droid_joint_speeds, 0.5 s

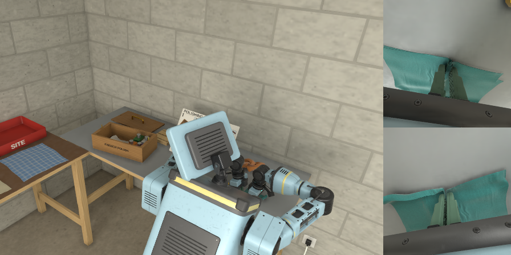R joints 131 28 -98 110 95 -80 -2, 460 -70 14, 2 6 -100, -99 10 -1, 2. L joints 118 24 -84 105 91 -81 -15, 468 9 16, -2 -26 -97, 99 -10 0, 10. Torso joints 329. Base. Camera -804 -409 1137, 75 45 -48, 54 -84 6

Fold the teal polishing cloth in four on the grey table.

[0.12, 0.00, 0.05, -0.01, 0.13, -0.07, -0.02, 0.97, 0.10, -0.01, 0.04, 0.00, 0.11, -0.06, 0.01, 0.93, -0.002, 0.000, 0.000, 0.000]
